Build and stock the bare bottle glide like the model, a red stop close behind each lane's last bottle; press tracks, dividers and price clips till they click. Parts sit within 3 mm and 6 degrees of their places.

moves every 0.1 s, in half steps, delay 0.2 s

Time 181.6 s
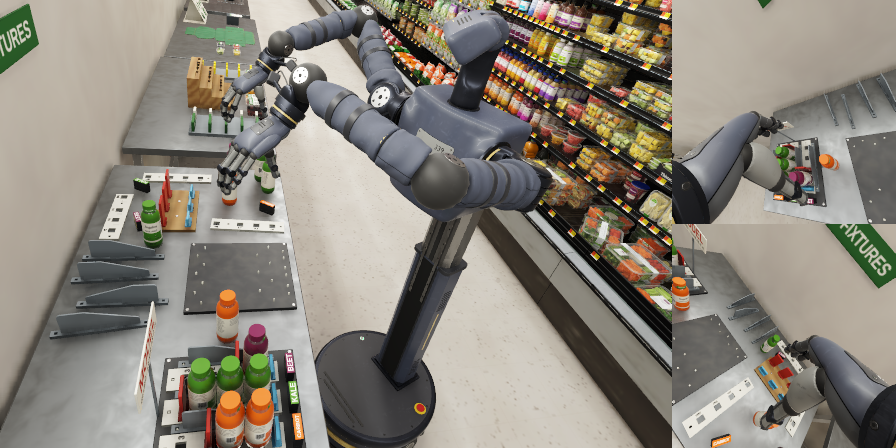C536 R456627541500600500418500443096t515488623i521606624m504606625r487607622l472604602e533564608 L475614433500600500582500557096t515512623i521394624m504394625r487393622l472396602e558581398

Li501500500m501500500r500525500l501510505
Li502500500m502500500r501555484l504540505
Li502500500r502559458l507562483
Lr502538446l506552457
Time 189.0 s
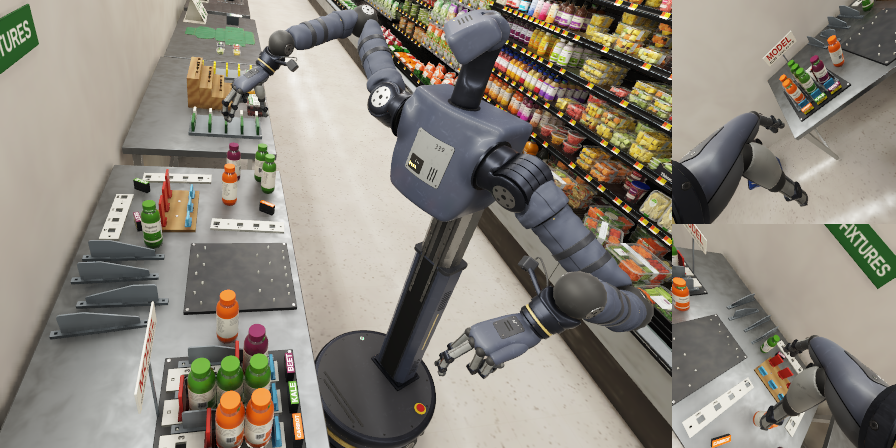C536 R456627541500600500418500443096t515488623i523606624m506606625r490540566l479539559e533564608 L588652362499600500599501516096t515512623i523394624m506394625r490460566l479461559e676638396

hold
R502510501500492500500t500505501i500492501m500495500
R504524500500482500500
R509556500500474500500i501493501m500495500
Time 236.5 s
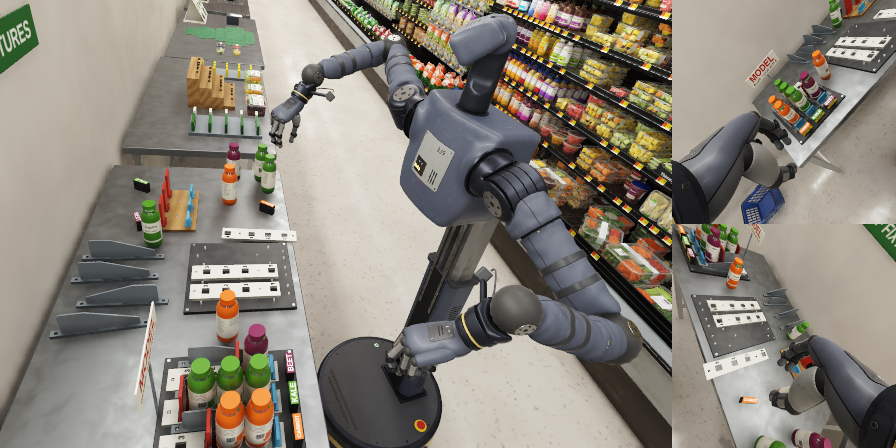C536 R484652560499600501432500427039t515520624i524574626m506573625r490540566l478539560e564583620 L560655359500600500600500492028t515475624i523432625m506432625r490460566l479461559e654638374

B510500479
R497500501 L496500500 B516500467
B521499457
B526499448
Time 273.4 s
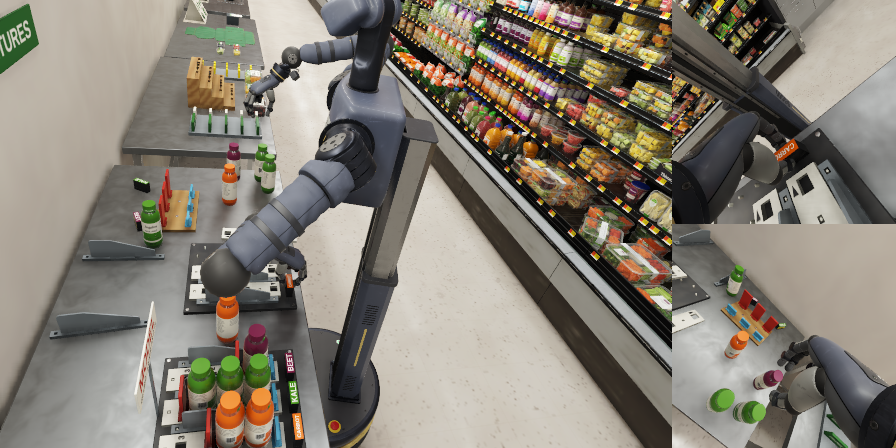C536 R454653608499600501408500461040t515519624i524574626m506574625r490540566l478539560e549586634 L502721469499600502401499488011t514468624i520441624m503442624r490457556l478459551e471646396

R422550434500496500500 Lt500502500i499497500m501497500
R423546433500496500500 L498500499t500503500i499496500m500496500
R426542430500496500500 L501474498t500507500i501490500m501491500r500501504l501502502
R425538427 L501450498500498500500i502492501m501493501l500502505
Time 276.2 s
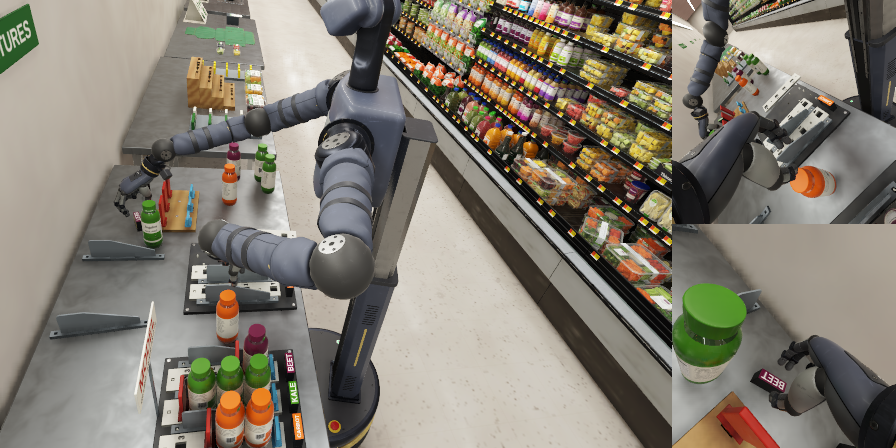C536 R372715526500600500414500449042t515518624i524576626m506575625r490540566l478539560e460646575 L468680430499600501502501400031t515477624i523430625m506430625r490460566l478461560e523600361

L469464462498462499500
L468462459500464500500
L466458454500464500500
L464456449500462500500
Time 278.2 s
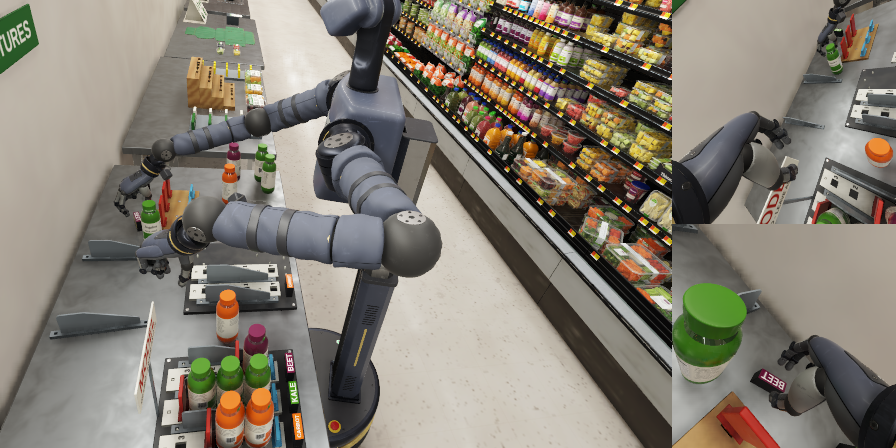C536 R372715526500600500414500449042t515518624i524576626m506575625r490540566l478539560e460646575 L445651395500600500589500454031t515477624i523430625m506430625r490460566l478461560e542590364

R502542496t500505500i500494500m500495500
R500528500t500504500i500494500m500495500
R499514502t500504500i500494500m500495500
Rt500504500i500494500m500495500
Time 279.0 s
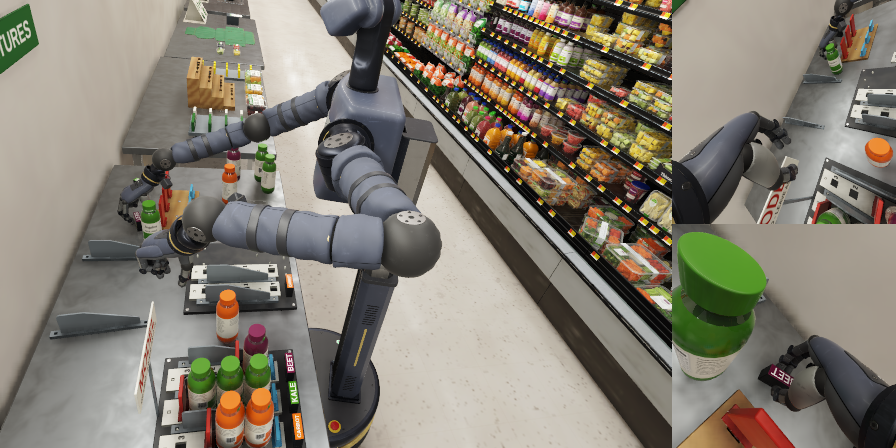C536 R372723526501600500414501449020t515528624i524562626m506564625r490540566l478539560e460648569 L445651395500600500589500454031t515477624i523430625m506430625r490460566l478461560e542590364

Rt500500499i500499500m500495500
Rt500504499i499497499m500499499
Rt501511497i499495498m500497498r500500498l501500498
Rt501518495i498492497m499495497r500500497
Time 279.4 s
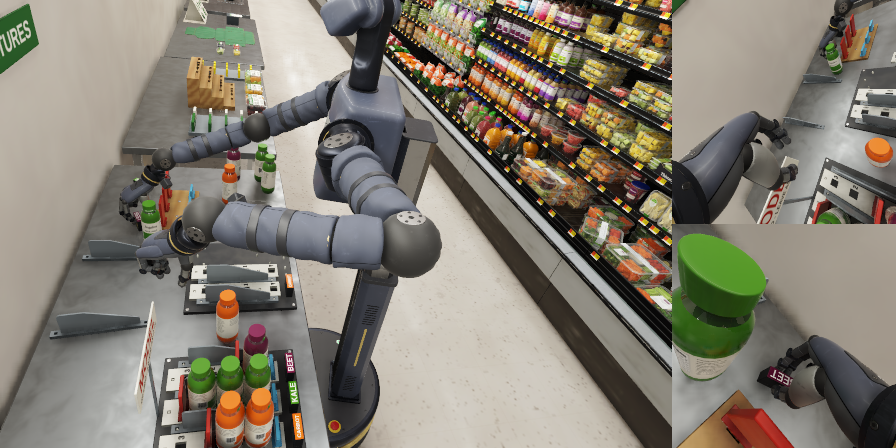C536 R372723525501600500414501449016t515528625i524559626m506559626r490540566l478539560e460648569 L445651395500600500589500454031t515477624i523430625m506430625r490460566l478461560e542590364

R500496500t502518495i498491497m499493497r500500497l501500497
R500472500500498500500r500500497
R503442499500492500500r500500497l501500498
R511416500500480500500r500500497l500500498
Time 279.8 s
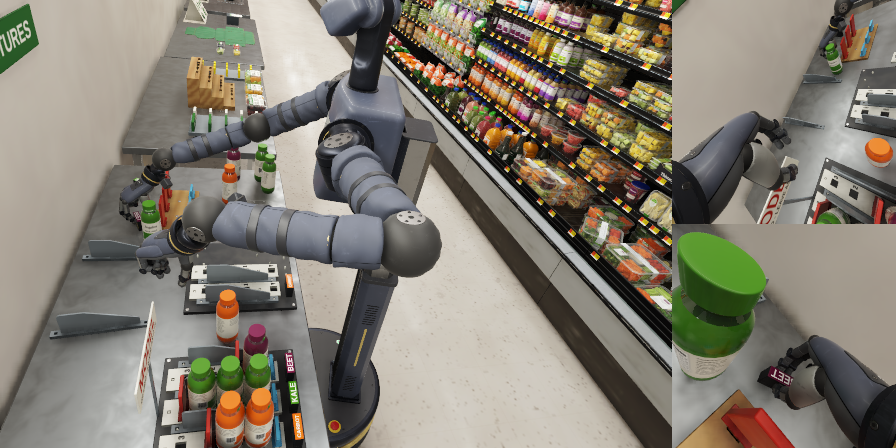C536 R372722525501600500414501449013t515531624i524558626m506560625r490540563l479539557e460648571 L445651395500600500589500454031t515477624i523430625m506430625r490460566l478461560e542590364

R520404500500468500500r500500497l500500498
R531406499500462500500e499466556
R541412496500460500500t502516495i499490496r500501497l500501498
R551422494498460499500
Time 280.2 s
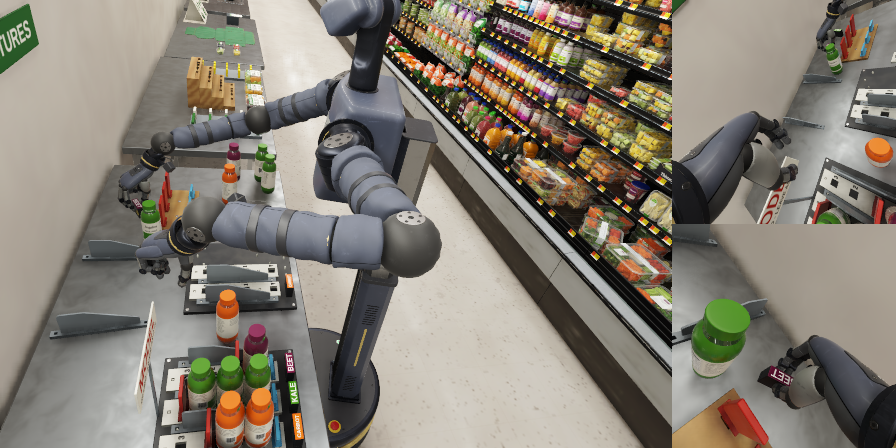C536 R375704525500600501424500435013t515531624i524558626m506560625r490540560l479539554e460642582 L445651395500600500589500454031t515477624i523430625m506430625r490460566l478461560e542590364

R555426494499460497500
R562432495501460498500i498491497r499501499l500501498
R564436494500460500500
R567446493498460499500
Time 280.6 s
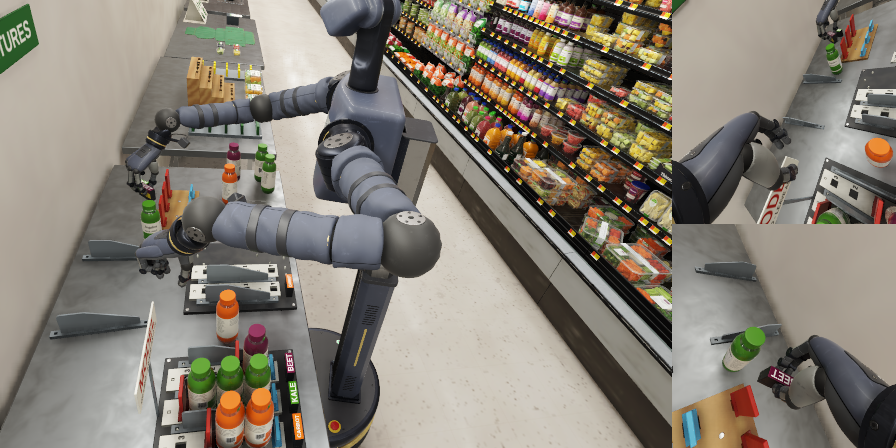C536 R386688524500600501445500416013t515531624i525558626m506560625r490541557l479540553e462637592 L445651395500600500589500454031t515477624i523430625m506430625r490460566l478461560e542590364

R568452491499460497500r500502499
R568458491499460497500
R568464491501460498500e506484520
R568472491501460498500
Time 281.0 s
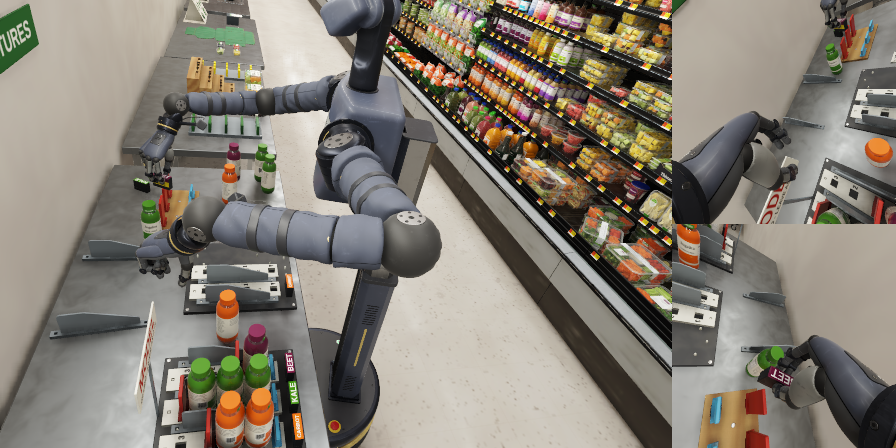C536 R400676523499600500472500404013t515531624i524558626m506560625r490542556l478541551e464635598 L445651395500600500589500454031t515477624i523430625m506430625r490460566l478461560e542590364

R566478490499460497500
R566484490499460497500
R566488490500460500500
R566492490500462500500
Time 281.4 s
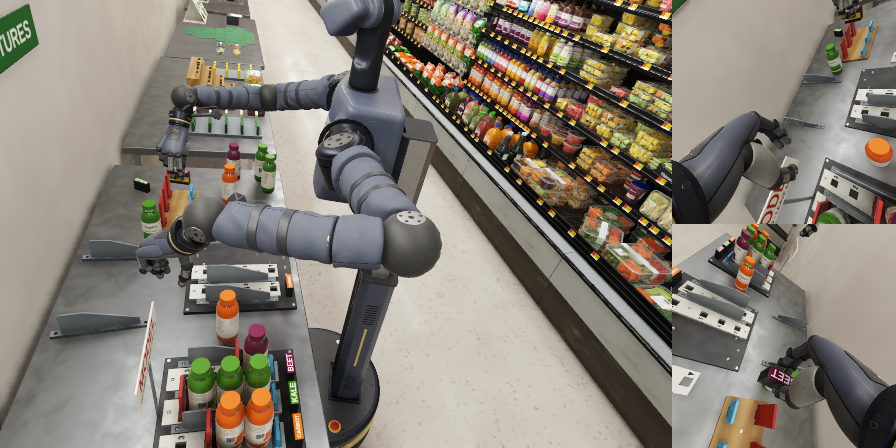C536 R414671521500600500501500400013t515531624i524558626m506560625r490543556l478541551e466633600 L445651395500600500589500454031t515477624i523430625m506430625r490460566l478461560e542590364

R565494487501462498500
R565498487501460498500
R565502487499460497500
R567504488499462497500
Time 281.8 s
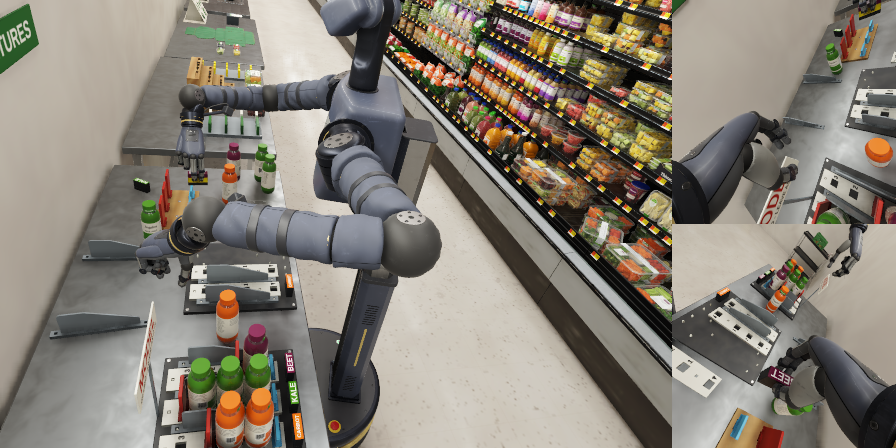C536 R428669518499600500529501404013t515531624i524558626m506560625r490543556l478541551e466634601 L445651395500600500589500454031t515477624i523430625m506430625r490460566l478461560e542590364

R567508488500462500500e500504496
R567512488500462500500e498504495 Le503506499
R568514489500462500500
R571518488501460498500
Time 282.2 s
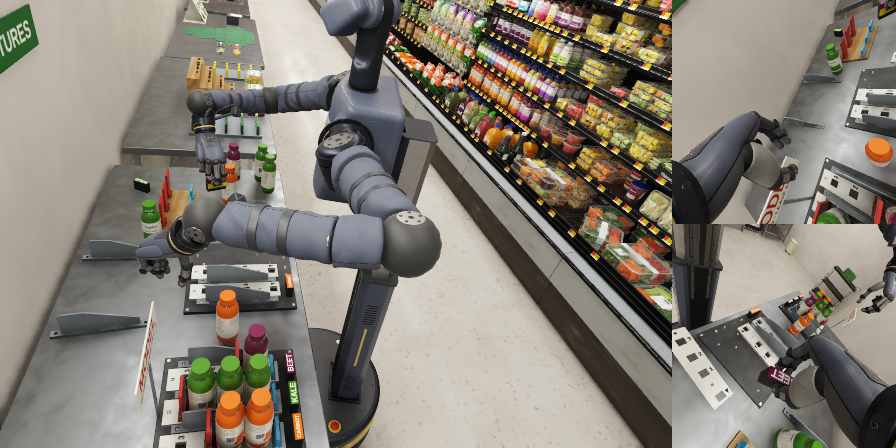C536 R442670516499600500555500417013t515531624i524558626m506560625r490543556l478541551e466636600 L445651395500600500589500454031t515477624i523430625m506430625r490460566l478461560e542590364

R572522486501460498500
R572528486501462498500
R574534487500462500500
R578542487500462500500
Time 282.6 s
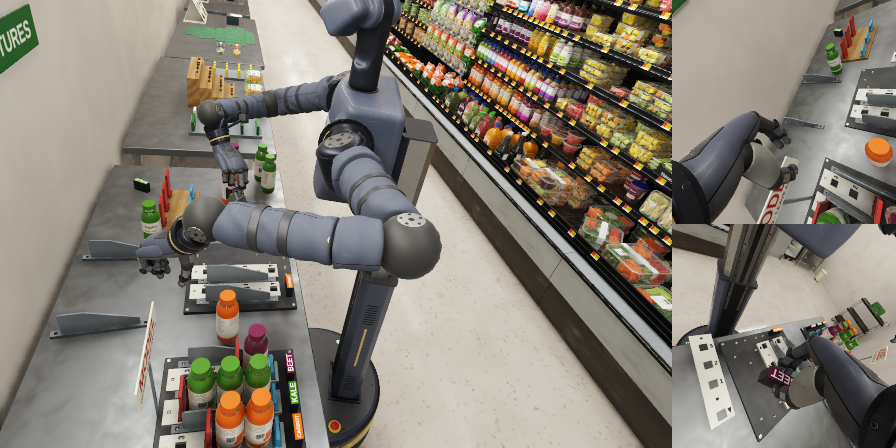C536 R457675513500600500577500436013t515531624i524558626m506560625r490543556l478541551e466639596 L445651395500600500589500454031t515477624i523430625m506430625r490460566l478461560e542591364

R580548488498462499500
R580556488498460499500
R578562487501460498500
R569566487501462498500
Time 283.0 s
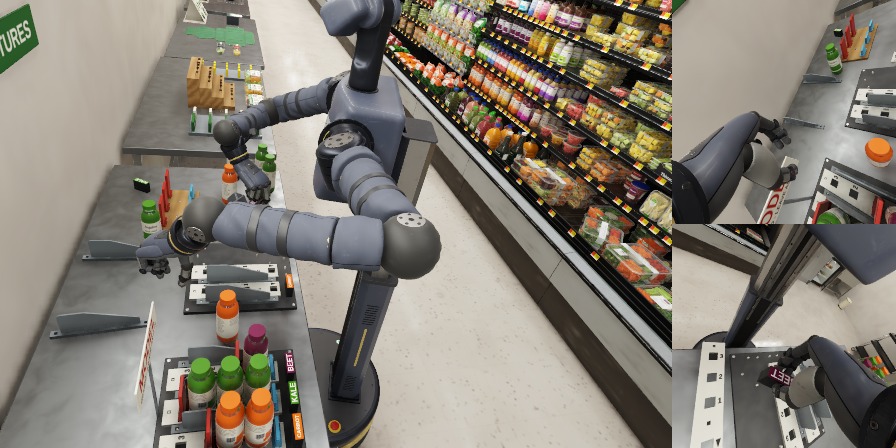C536 R474684510500600499592500461013t515531624i524558626m506560625r490543556l478541551e467646591 L445651395500600500589500454031t515477624i523430625m506430625r490460566l478461560e542591364

R560568489500462500500
R549570493500462500500
R540570494500462500500e501522463
R528568497500464500500
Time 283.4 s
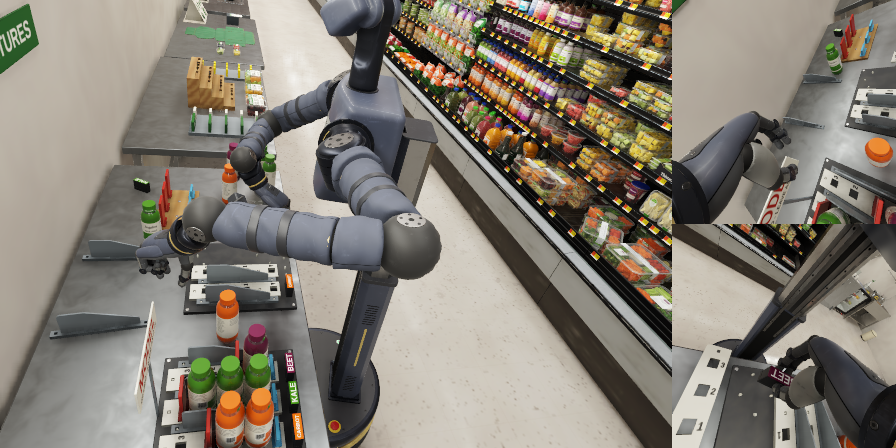C536 R488699508500600500599500489013t515531624i524558626m506560625r490543556l478541551e469654584 L445651395500600500589500454031t515477624i523430625m506430625r490460566l478461560e542591364

R517562497500468500500
R509546500500476500500
R504530500500484500500
R502516501500492500500
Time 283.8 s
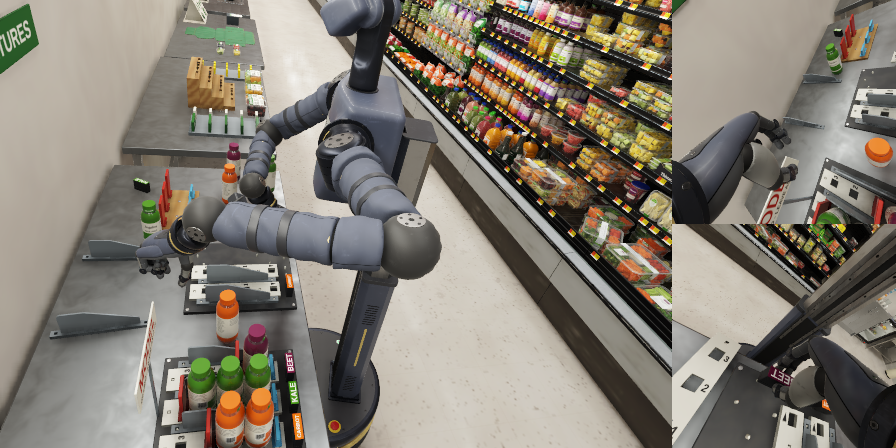C536 R494713507500600500599500514013t515531624i524558626m506560625r490543556l478541551e469657577 L445651395500600500589500454031t515477624i523430625m506430625r490460566l478461560e542591364

R500506500500496500500t503516495i497490496
hold
hold
R500502500500504500500
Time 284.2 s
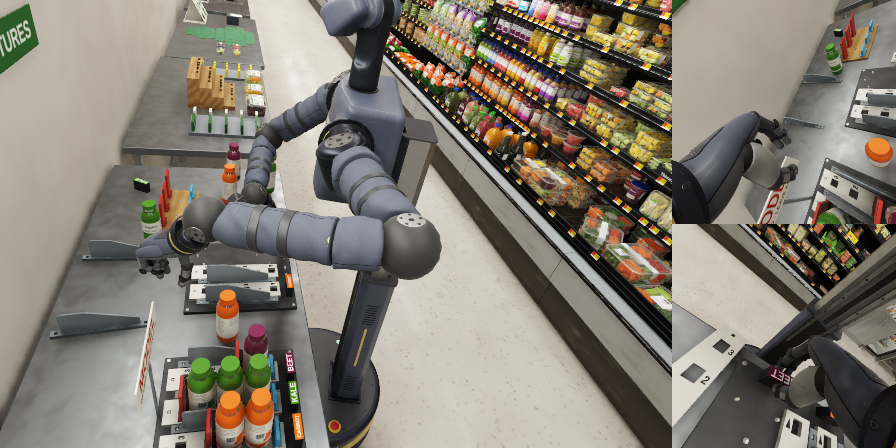C536 R494716507500600500598500520013t515531624i524558626m506560625r490543556l478541551e469658575 L445651395500600500589500454031t515477624i523430625m506430625r490460566l478461560e542591364

R502502501500508500500
R503502503500508500500
R503502503500508500500
R502504501
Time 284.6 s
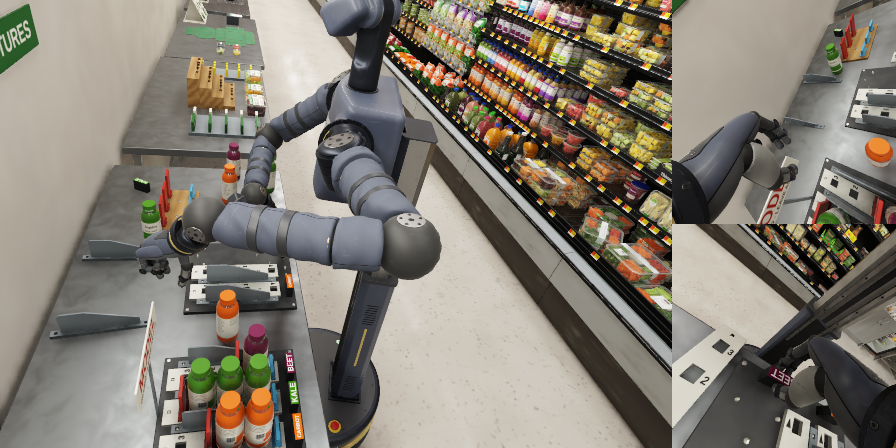C536 R494716507500600500599500517013t515531624i523558626m506559625r490543556l478541551e470658576 L445651395500600500589500454031t515477624i523430625m506430625r490460566l478461560e542591364

R503506499
R500510500
R500512500
R500512500
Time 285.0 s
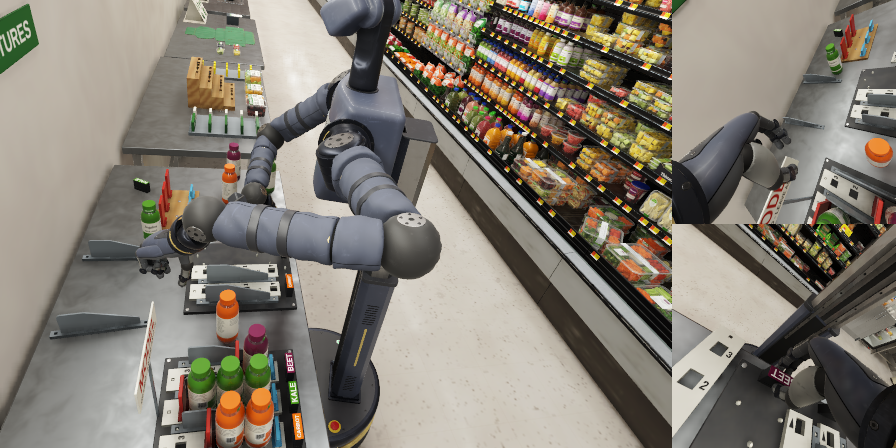C536 R495717507500600500599500514013t515531624i523558626m506559625r490543556l478541551e471659577 L445651395500600500589500454031t515477624i523430625m506430625r490460566l478461560e542591364

R500512500
hold
hold
R500510500501500503500t502521493i499488496m500491496
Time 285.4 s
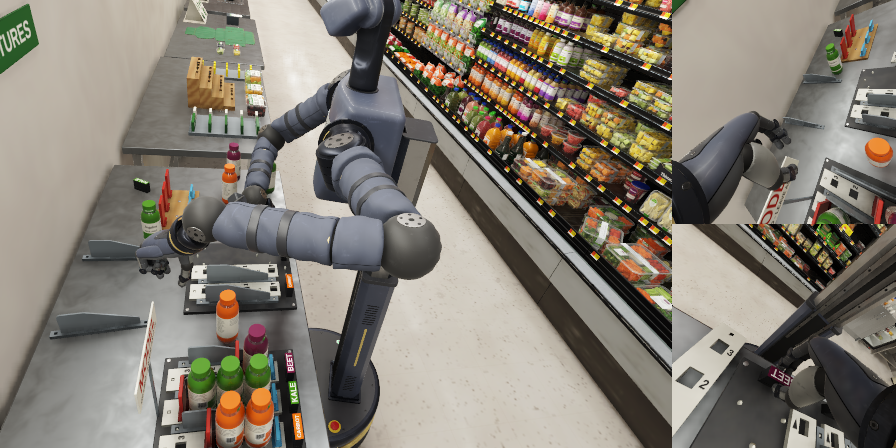C536 R494720507500600500599500514013t515531624i523558626m506559625r490543556l478541551e471659577 L445651395500600500589500454031t515477624i523430625m506430625r490460566l478461560e542591364

R500518500t504535484i497481492m500484492r500500501l500500501
R499522502t506545474i496475488m499479488
R499528502t506546473m498479488
Ri496475488r500500499l501500500
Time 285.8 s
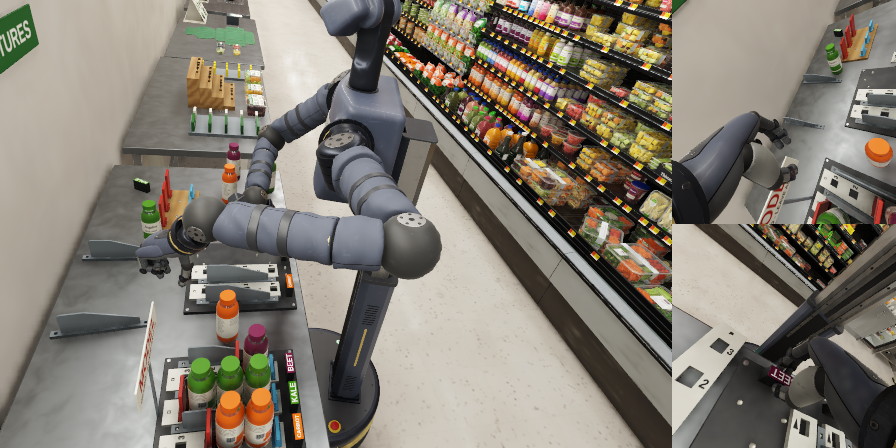C536 R495720507499600500599501514012t515532624i523558625m508559624r490543557l478541551e471659576 L446651395500600500589500454031t515477624i523430625m506430625r490460566l478461560e542591364

hold
Rt507545474
hold
Rt504536483i496481492m499484492 L498502504t500504500i500495500m500495500
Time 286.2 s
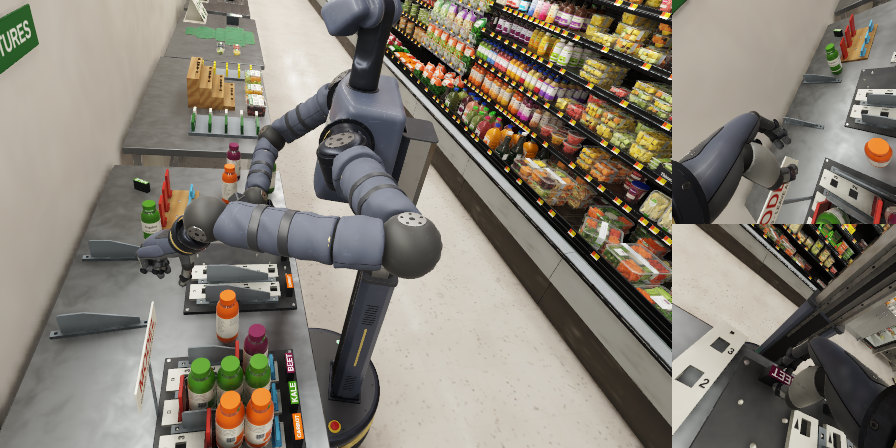C536 R494720507499600500599501514011t515532624i524558625m506558624r490543556l478541551e472659576 L446651395500600500589500454031t515477624i523430625m506430625r490460566l478461560e542591364

Rt501513496i498493498m500494498 L498512519500502500500t500513500i500486500m500486500
R498522504t500499500i499501500m500501500 L498526539500506500500t500514500i500485500m500485500
Rt499498500i499503500m499502500 L496542557500508500500
Rt500498500i500503500m499503500 L496550573500510500500
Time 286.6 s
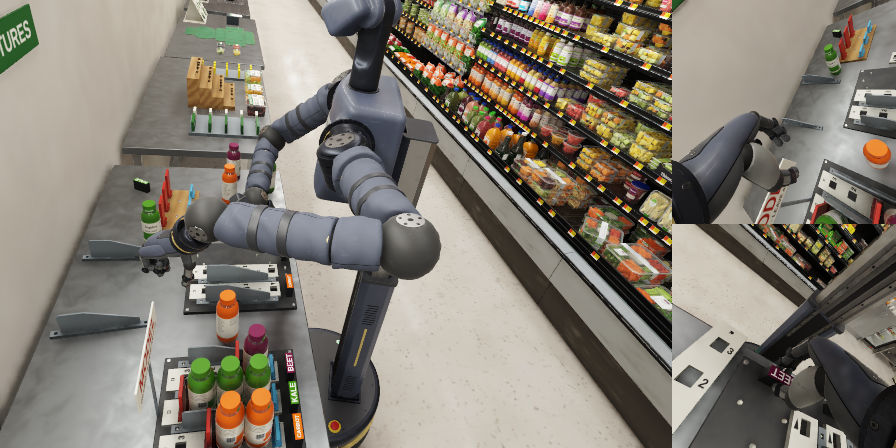C536 R495721507499600500599501514014t515530624i524558626m507559624r490543556l478541551e472660576 L446654399500600500588501452053t515487624i523419626m506419625r490460566l478461560e540591363

Rt500497500i500504500m500504500 L503554582500514500500
R499496502t500493500i500511500m500510501r500499502l500499502 L510552586500518500500
R502472501t500495500i500509500m500510501r500498506l500498505 L516550586500522500500
R502450501500504500500i500506500m500505501r500499504l500499504 L520550583500526500500
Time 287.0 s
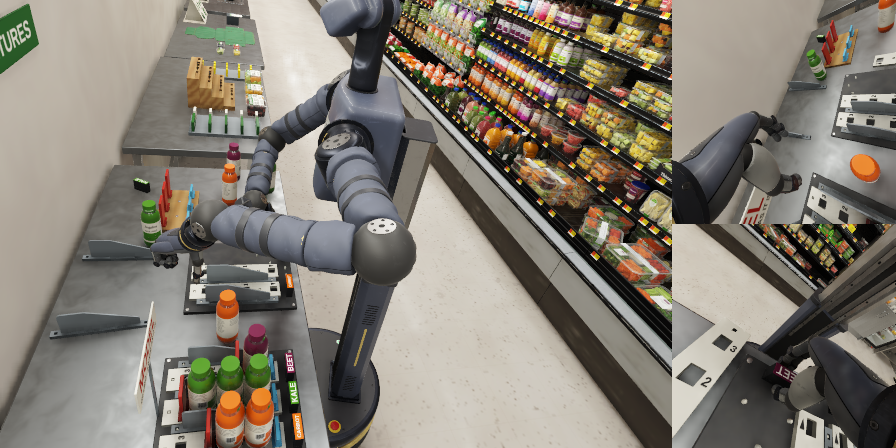C536 R494723508499600501599501514023t515526624i524564626m506565624r490543557l478541552e472660576 L446665416500600500582500443062t515491624i523415625m506415625r490460566l478461560e531594362

R498458504500516500500i500501500 L520548581500526500500
R494478508500530500500r500500502l500500502 L522548582500528500500
R494486519501538498500 L524546583500528500500
R492484527500538500500 L523544580500528500500
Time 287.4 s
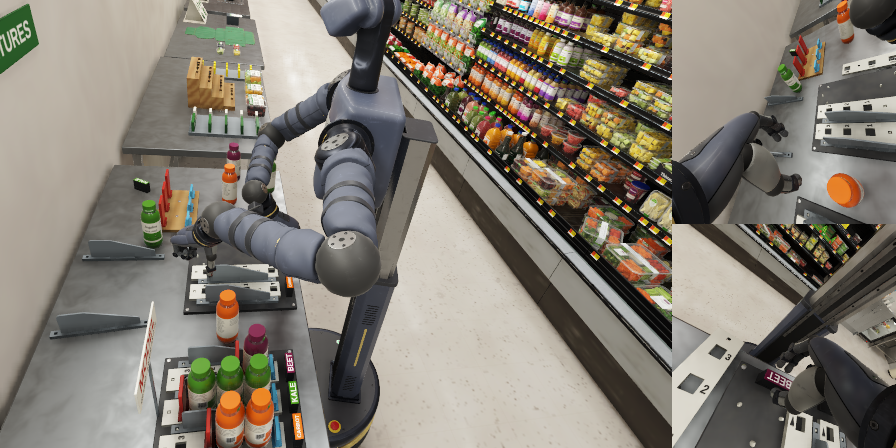C536 R494715508499600501600501503032t515523624i524570626m506570625r490541561l478540556e472658581 L450675433500600500570500428062t515491624i523415625m506415625r490460566l478461560e518602361

R488480536500538500500r500500502l501500502 L522538569500524500500
R486478542500538500500r500500502 L518528552500520500500
R483474547500538500500r500500502 L511514529500512500500
R483470554500538500500l500500501
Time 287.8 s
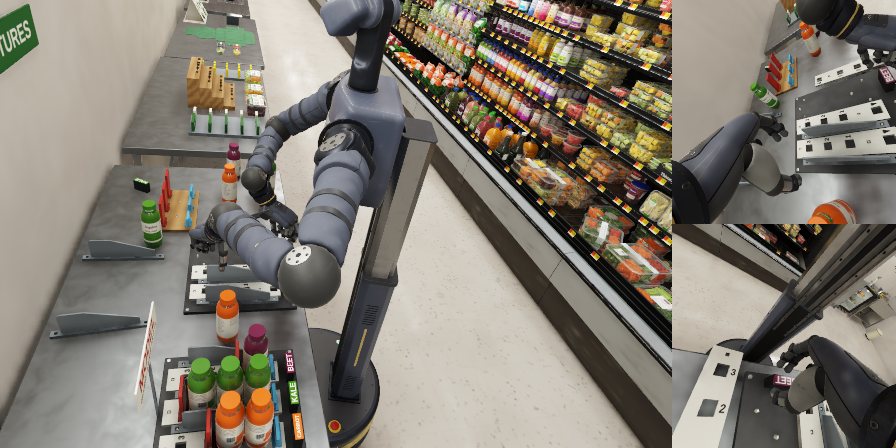C536 R491711515500600501597501474032t515523624i524570626m506570625r490541564l479540558e477655594 L455683448500600500556500417062t515491624i523415625m506415625r490460566l478461560e507611363

R480466559500538500500r500499501
R479466561500538500500r500499501
R477466560500538500500
R478466558500538500500
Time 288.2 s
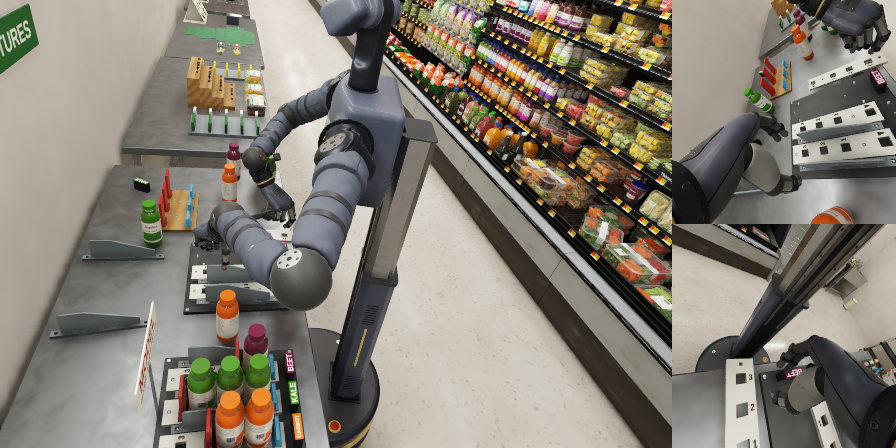C536 R487704527500600501585501448032t515523624i524570626m506570625r490540565l478539559e486647611 L455684449500600500554500416062t515491624i523415625m506415625r490460566l478461560e506612363

R479466556500538500500
R479466556500538500500
R478466554500538500500
R479468552500540500500
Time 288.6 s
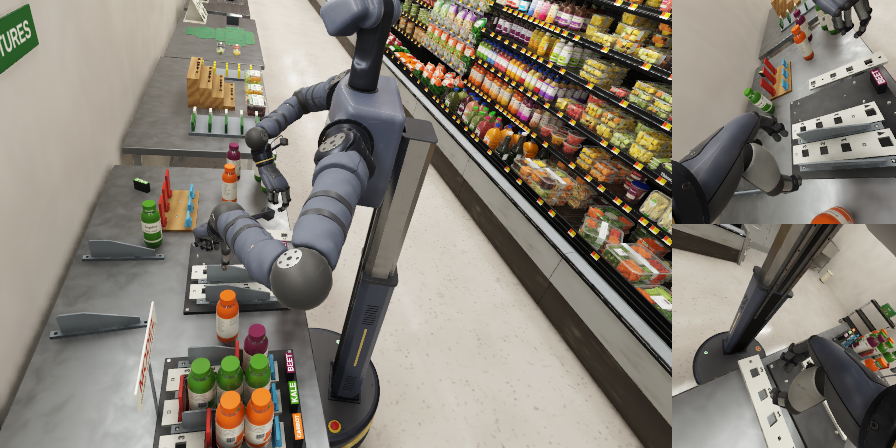C536 R482696540500600501567500426032t515523624i524570626m506570625r490540566l478539559e497637625 L455684449500600500554500416062t515491624i523415625m506415625r490460566l478461560e506612363

R477468551500538500500
R477468551500538500500
R478466549500538500500
R479466547500538500500
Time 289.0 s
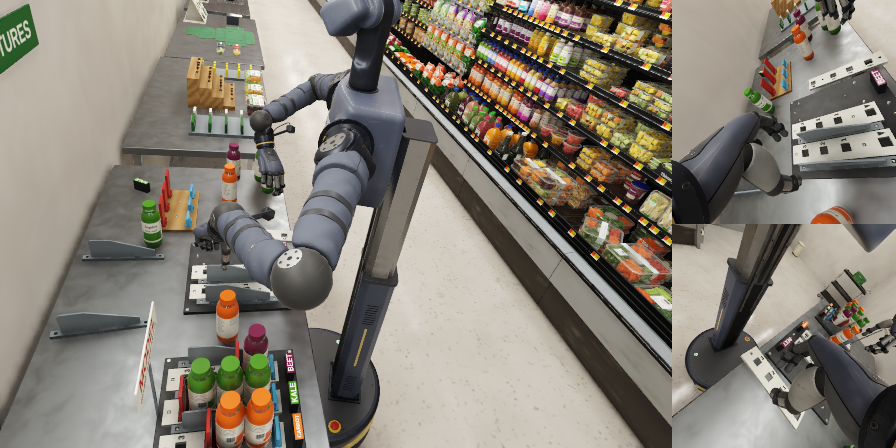C536 R478689551500600500543500410032t515523624i524570626m506570625r490540566l478539559e509625633 L455684449500600500554500416062t515491624i523415625m506415625r490460566l478461560e506612363

R477468547500538500500
R477468547500538500500
R479468547500538500500
R479466547500538500500
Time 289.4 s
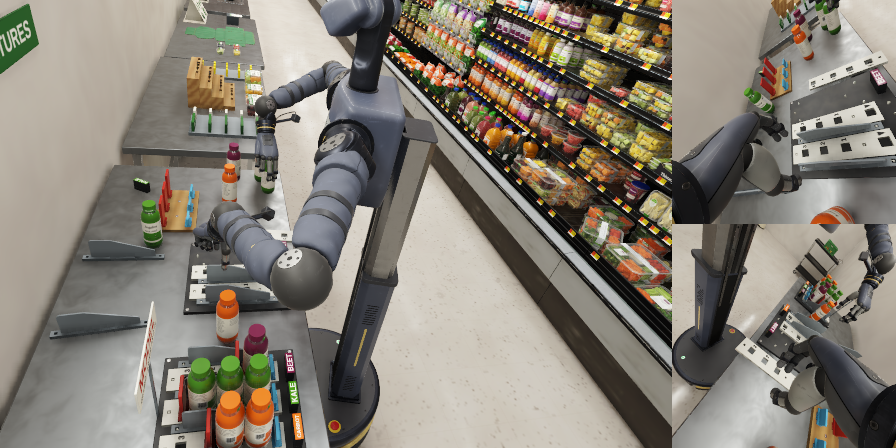C536 R473682561501600500516500401032t515523624i524570626m506570625r490540566l478539559e519613637 L455684449500600500554500416062t515491624i523415625m506415625r490460566l478461560e506612363

R480466550500538500500
R479464552500538500500
R478464554500538500500
R478464554500538500500
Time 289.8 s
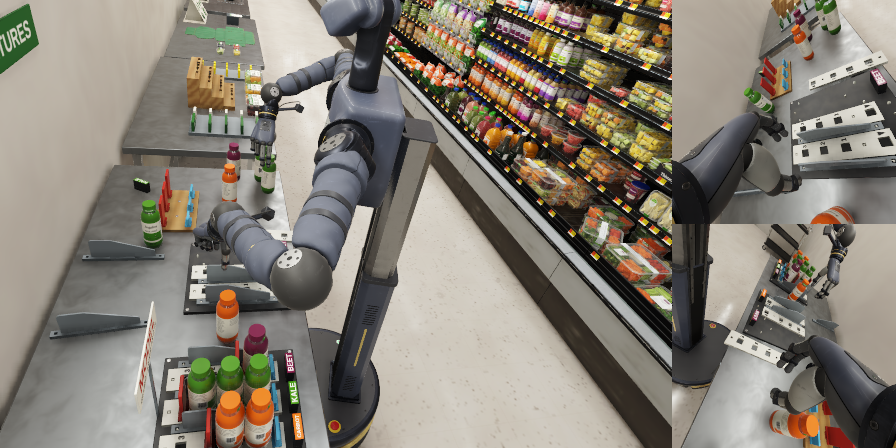C536 R468675572501600500488500401032t515523624i524570626m506570625r490540566l478539559e529602638 L455684449500600500554500416062t515491624i523415625m506415625r490460566l478461560e506612363

R477464556500540500500
R478462558500540500500
R479460561500538500500e539470491
R479458565500538500500e542476490
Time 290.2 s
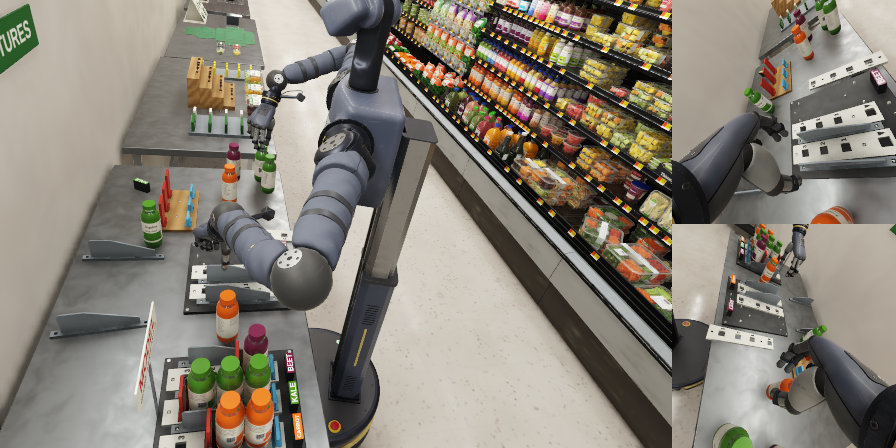C536 R463667584501600500460500408032t515523624i524570626m506570625r490540566l478539559e538593637 L455684449500600500554500416062t515491624i523415625m506415625r490460566l478461560e506612363

R480458568500538500500
R480458568500538500500
R483462562500538500500 L500500500
R484468556502538501500
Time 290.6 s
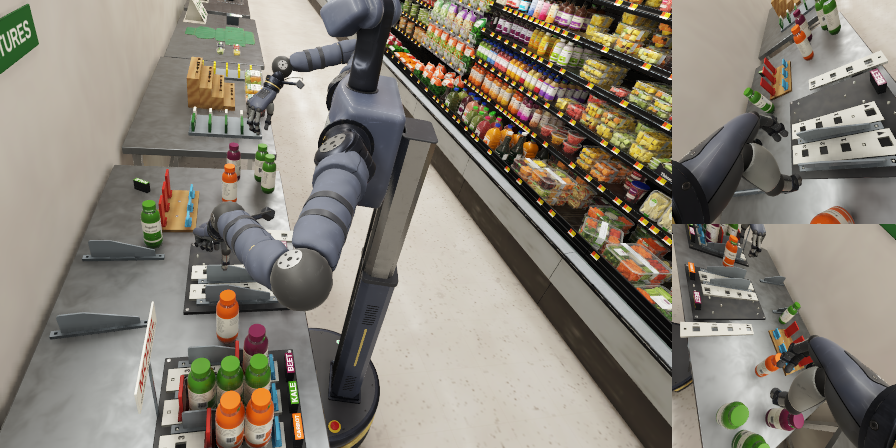C536 R459657598501600499436500423032t515523624i524570626m506570625r490540566l478539559e546587635 L455684449500600500554500416062t515491624i523415625m506415625r490460566l478461560e506612363

R486474546502538501500
R490480537500538500500
R492488527500536500500
R494494517500532500500
